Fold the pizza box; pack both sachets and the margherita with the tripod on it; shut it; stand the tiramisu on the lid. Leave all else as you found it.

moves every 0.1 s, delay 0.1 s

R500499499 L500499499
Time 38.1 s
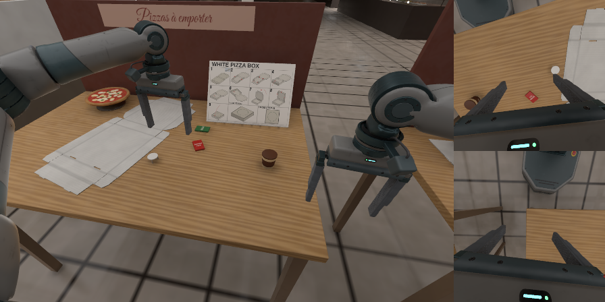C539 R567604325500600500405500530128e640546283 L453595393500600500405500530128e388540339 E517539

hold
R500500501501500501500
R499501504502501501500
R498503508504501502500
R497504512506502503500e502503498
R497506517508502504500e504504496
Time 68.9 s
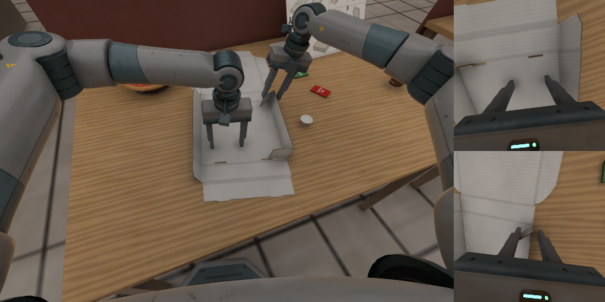C555 R541629400478598499597522509047e609562335 L500636351500600500400500490084e418555334 E494554

R500500496
hold
R499500499500500500461
hold
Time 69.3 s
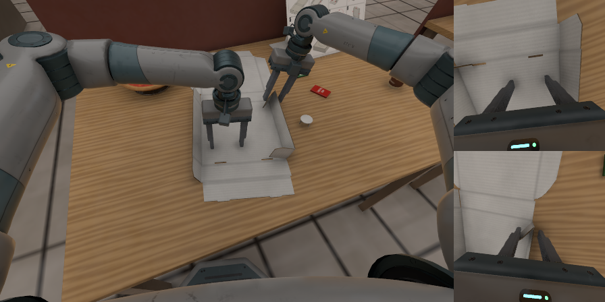C555 R541629398478597498597522509047e611563334 L500636351500600500400500490084e418555334 E494554

hold
hold
R498499500
R498499500500500500497
hold
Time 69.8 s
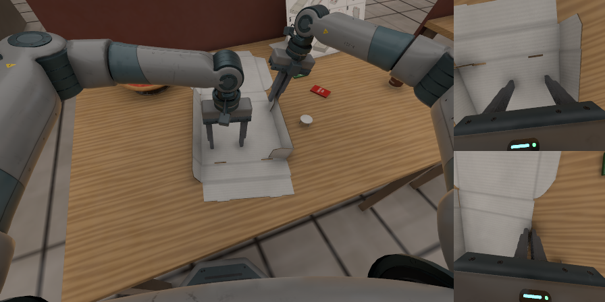C555 R542629398478598498597522508007e611563334 L500636351500600500400500490084e418555334 E494554

hold
R498499500500499500521
R498498500
R499497500
R500497500
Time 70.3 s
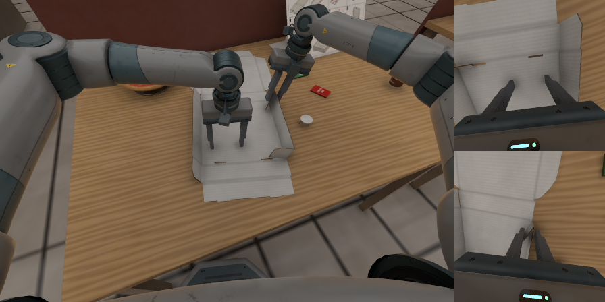C555 R541629398478598498597522509028e611562334 L500636351500600500400500490084e418555334 E494554

hold
hold
hold
hold
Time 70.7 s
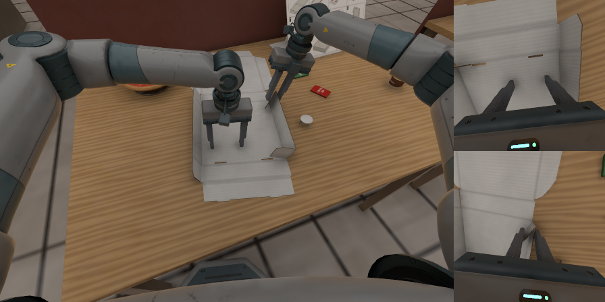C555 R542628398478598498597522509028e611562334 L500636351500600500400500490084e418555334 E494554

hold
R503480499500500498515
R504464496500500496540e499478502
R495464482501500491540e495473505
R483481467501500485540
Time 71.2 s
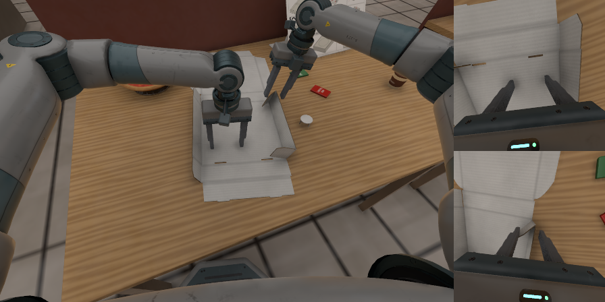C555 R542623398480598499598520509067e612559334 L500636350500600500400500490084e418555334 E494554

R475500458501500482540
R475512460501500482523
R481530472500500488500
R487542486500500494500
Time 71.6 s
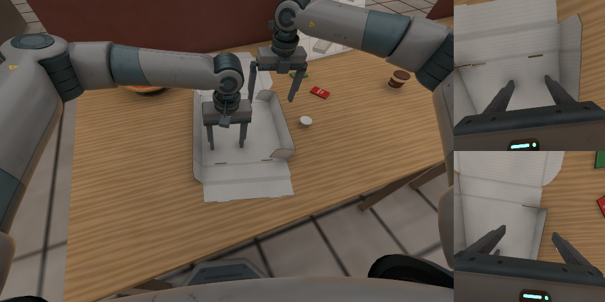C555 R537620387497600500600503509127e606554338 L500637351500600500400500490084e418556334 E494554

R484539494
R478528497
R479522498
R487524498 L498507498
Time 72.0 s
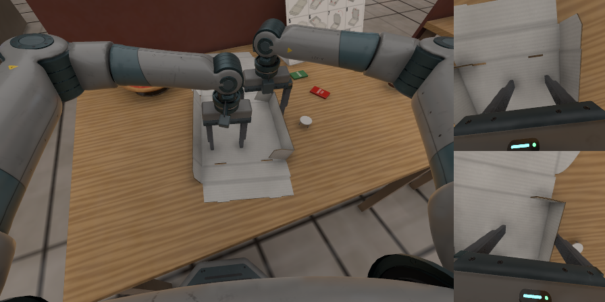C555 R529633381506600501599494509128e600560340 L500637351500600500400500490084e418556334 E494554

R495517499 L499489498
L499467498500501500497
R499513499 L495449507500501498500
L487448516500500496491
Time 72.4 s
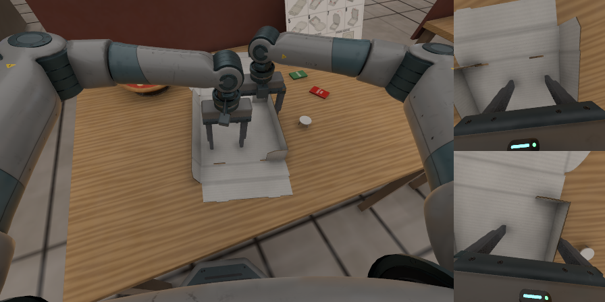C555 R526637381502600500600498509127e599563340 L500633350500600500400500491082e417554334 E494554

L477465530500500494500
L470483541500500492493
L466496549501500491500e468508490
L464500551501500490492e470510490
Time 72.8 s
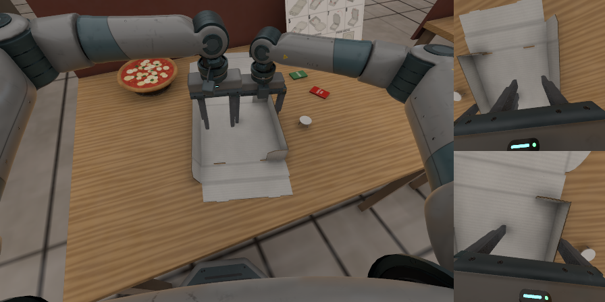C555 R526637381501600500600499509127e599563340 L493619360506600500401506491066e409548332 E494554

L464501551501500490500e475511491
L464501551501500491492e480511492
Re490501504 L465501551502500491500
L464500551502500491493
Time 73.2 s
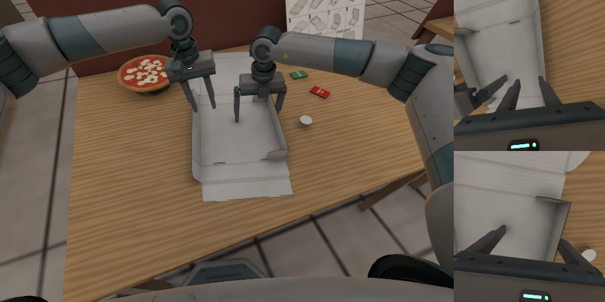C555 R526636381501600500600499509127e600563340 L481619378519598501402519491050e399551328 E494554

L464501551502500493500
L463504550501499497494
L463509549500499507500
L466515546499500515500
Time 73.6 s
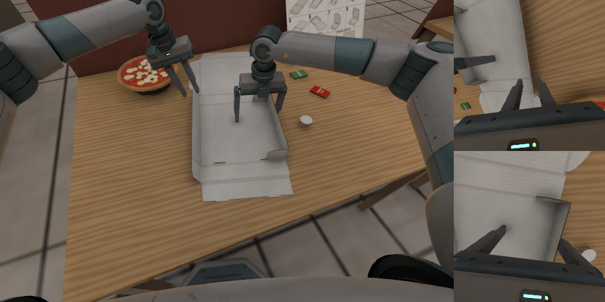C555 R526636381501600500600499509127e600562340 L468619397527596502404528492037e398555328 E494554

L481527533499500516500
L499535518
L513527507502500499500
L521512503502500490500e502511499
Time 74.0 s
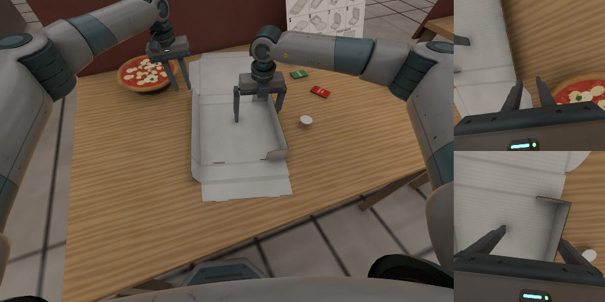C555 R526636381500600500600500509127e599562340 L460627410513599500401513491037e414556333 E494554

L526500500503500483500e489512496
L528497496502500481512e485516494
L524497490501500486500e483513493
L516497483
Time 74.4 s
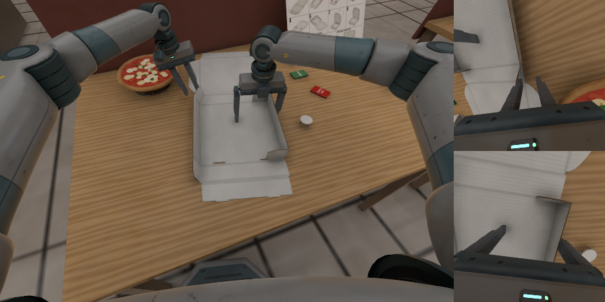C555 R526636381500600500600500509127e600562340 L468630410529596503405530492038e411561332 E494554

L512496477500500497500
L507497473
L503500471
L499502471
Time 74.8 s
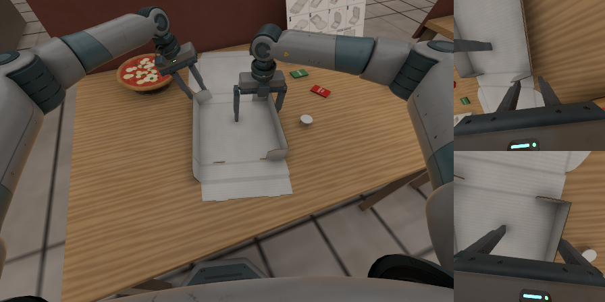C555 R526636381500600500600500509127e600562340 L474628403536593504407536492049e403562329 E494554

L497502474
L497502479
L498501486
L499501493500500500460
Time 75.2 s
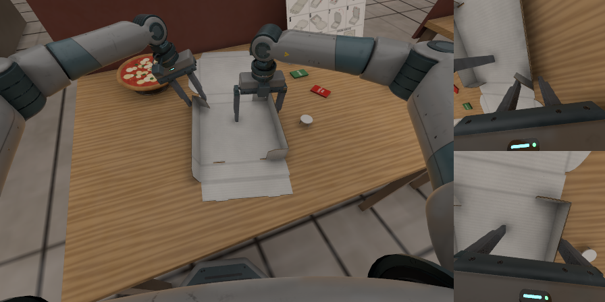C555 R526636381500600500600500509127e600562340 L473629394536593504407536492049e395563326 E494554

hold
hold
L501499501499500500497
hold
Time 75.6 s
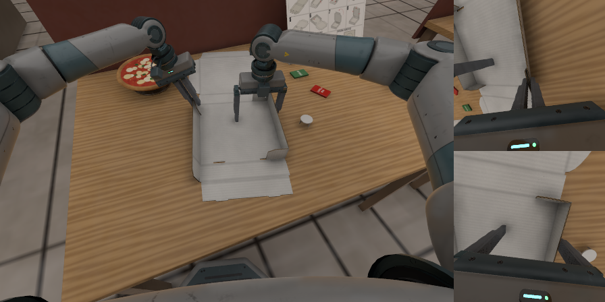C555 R526636381500600500600500509127e600562340 L473629392535593504407536491009e394563325 E494554

hold
hold
hold
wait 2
L502498501501501499521
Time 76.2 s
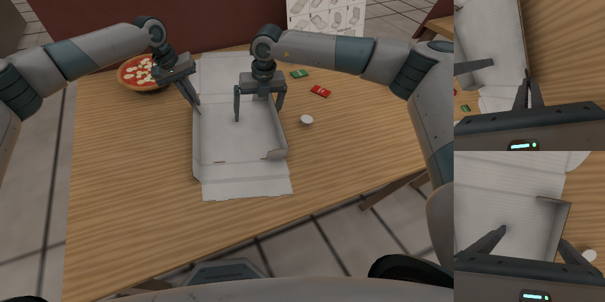C555 R526636381501600500600499509127e600562340 L473629392534594503407534491008e395563325 E494554

L502497501
L500497500500500499500
hold
hold
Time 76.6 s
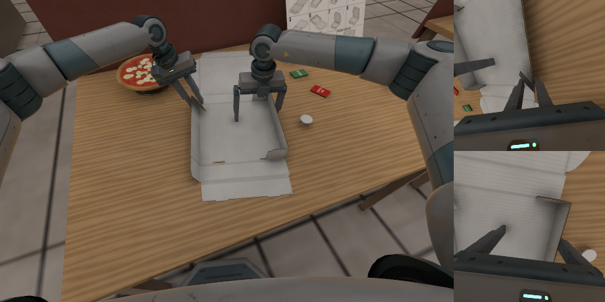C555 R526636381500600500600500509127e600562340 L473628392535594503407535492029e394562325 E494554

hold
hold
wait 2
L499501500500500500497
L499501500500500500509
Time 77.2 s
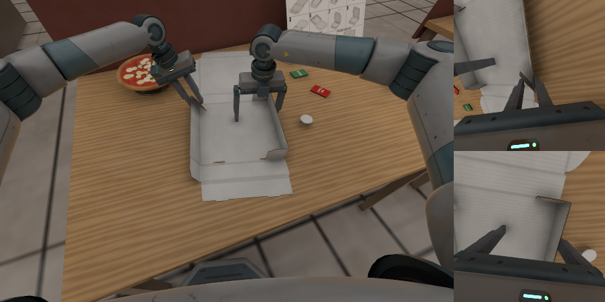C555 R526636381500600500600500509127e600562340 L473628392535593503407536491029e394562325 E494554

hold
L499500500
hold
hold
hold
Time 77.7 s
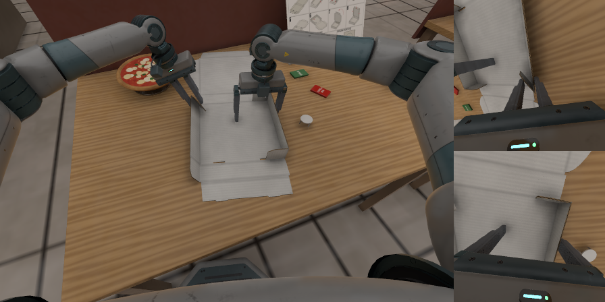C555 R526636381500600500600500509127e600562340 L473628392535593503407536491028e394563325 E494554

hold
L490481496500500500507e492487497
L483465488500500500508
L484466469
L493483450500501501500
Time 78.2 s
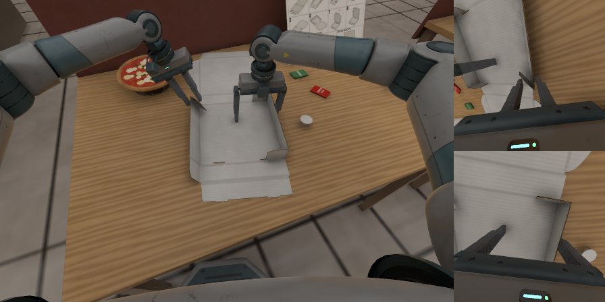C555 R526636381500600500600500509127e600562340 L471625391535594503407535491036e391559324 E494554

L499495438e467497480
L502499434499501501503e471497481
L502500433499500501500e473497481
L502500433e476497482
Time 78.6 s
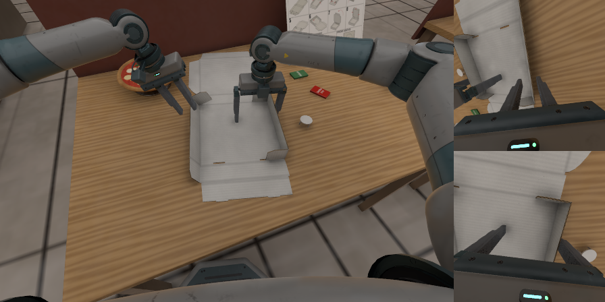C555 R526636381500600500600500509127e600562340 L469619371534594504406534492039e378557316 E494554

L502500433499500501500
L502500433498501501504
L501501433498501503500
L497503434498501505505
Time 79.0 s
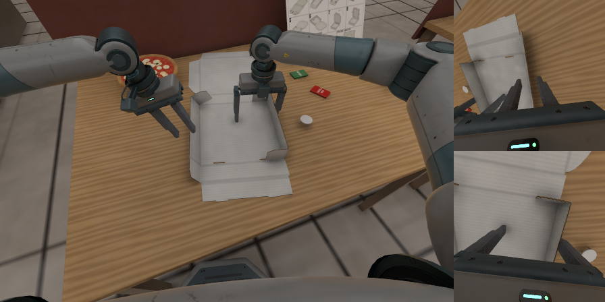C555 R526636381500600500600500509127e600562340 L470619347532594504406533492043e370555310 E494554

L487507437498500512500
L479514443498500518500e510489509
L486527460498500516500
L499537478498500510500
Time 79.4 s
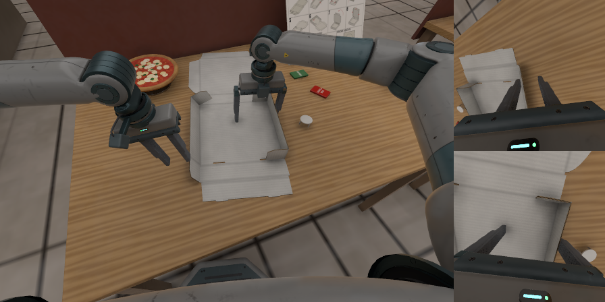C555 R526636381500600500600499509127e600562340 L466621324520598503402520492048e369553309 E494554

L513529493499500499500
L521514500500500490500
L526502504501500483500
L528498507501501481500
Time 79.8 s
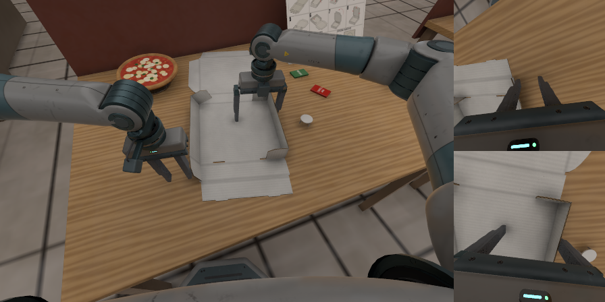C555 R526635381500600500600500509127e600562340 L468630318517599502402517491048e373558312 E494554

L525497514501500486500
L519495520501500493500
L512495525
L505497528e509494507
